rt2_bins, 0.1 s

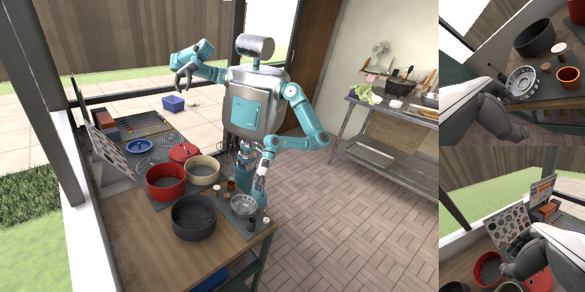R 517 -157 493, 56 39 -73, 24 -92 -31, 26, tips 15 26 124, 21 67 125, 4 67 125. L 469 286 93, 0 0 -100, -97 -25 0, 61, tips 15 -9 125, 21 -85 126, 4 -85 125. Base. Camera 1268 539 832, -71 -45 -55, -56 83 5

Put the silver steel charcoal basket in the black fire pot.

0 128 128 128 128 128 128 185 128 128 128 128 128 128 128 128 128 128 128 128 128 128 128 91 128 128 128 128 128 128 128 128 128 150 124 130
